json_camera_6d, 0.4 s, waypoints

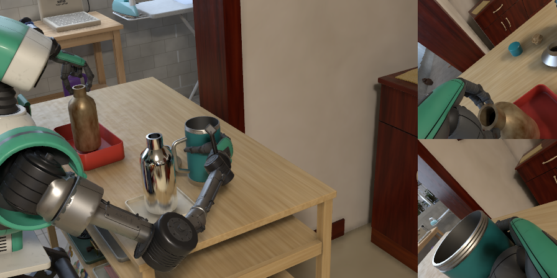R -15 13 1666, -61 -10 79, 77 -32 55, 96, tips 16 -10 123, 22 106 124, 5 101 127, -12 101 122, -28 99 105. L -414 -160 1837, 6 90 42, -87 26 -42, 34, tips 15 -22 124, 24 -71 125, 6 -71 125, -10 -43 56, -22 -42 51. Base. Camera 834, -6 -90 -42
{"right": {"position": [-0.015, 0.013, 1.666], "rotation": [-0.199, -0.942, -0.270, 0.769, -0.321, 0.553], "gripper": 0.096, "thumb": [0.016, -0.010, 0.123], "index": [0.022, 0.106, 0.124], "middle": [0.005, 0.101, 0.127], "ring": [-0.012, 0.101, 0.122], "little": [-0.028, 0.099, 0.105]}, "left": {"position": [-0.414, -0.160, 1.837], "rotation": [0.494, 0.342, -0.799, -0.867, 0.260, -0.425], "gripper": 0.034, "thumb": [0.015, -0.022, 0.124], "index": [0.024, -0.071, 0.125], "middle": [0.006, -0.071, 0.125], "ring": [-0.010, -0.043, 0.056], "little": [-0.022, -0.042, 0.051]}, "base": [0.000, 0.000, 0.000]}

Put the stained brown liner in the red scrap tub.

{"right": {"position": [-0.014, 0.015, 1.667], "rotation": [-0.192, -0.947, -0.257, 0.776, -0.307, 0.551], "gripper": 0.084, "thumb": [0.014, 0.019, 0.125], "index": [0.021, 0.079, 0.129], "middle": [0.004, 0.087, 0.127], "ring": [-0.012, 0.094, 0.123], "little": [-0.027, 0.100, 0.105]}, "left": {"position": [-0.413, -0.151, 1.841], "rotation": [0.495, 0.342, -0.799, -0.866, 0.260, -0.426], "gripper": 0.020, "thumb": [0.015, -0.025, 0.124], "index": [0.024, -0.070, 0.125], "middle": [0.006, -0.070, 0.124], "ring": [-0.010, -0.043, 0.055], "little": [-0.021, -0.041, 0.051]}, "base": [0.000, 0.000, 0.000]}
